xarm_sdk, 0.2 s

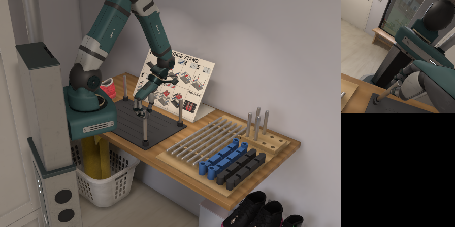R 301 28 156, -4 -13 -99, -100 -5 5, 6, tips 16 36 124, 26 56 126, 7 58 125. Base. Camera -290 -1240 929, 43 76 -48, 88 -48 2
arm.set_servo_cartesian([301.5, 28.1, 156.0, 177.1, -7.1, -86.8])
arm.set_gripper_position(53)
arm.move_thumb(16.1, 36.1, 124.3)
arm.move_index(25.7, 56.1, 125.9)
arm.move_middle(6.6, 58.1, 124.9)
base.move(0.0, 0.0, 0.0)

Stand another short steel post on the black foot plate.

arm.set_servo_cartesian([301.1, 27.3, 150.9, 177.1, -7.1, -87.0])
arm.set_gripper_position(0)
arm.move_thumb(20.5, 56.1, 117.0)
arm.move_index(21.6, 43.2, 120.8)
arm.move_middle(6.1, 48.9, 120.3)
base.move(0.2, 0.0, 0.0)
